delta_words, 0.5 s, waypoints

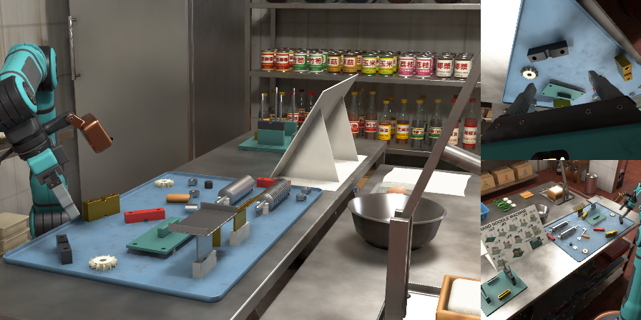R -337 390 1192, 39 91 17, -39 0 92, 102. Base. Camera 495, 0 25 97, 100 0 0

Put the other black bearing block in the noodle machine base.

R left 12 down 26 near 25 cw 1 B500500500
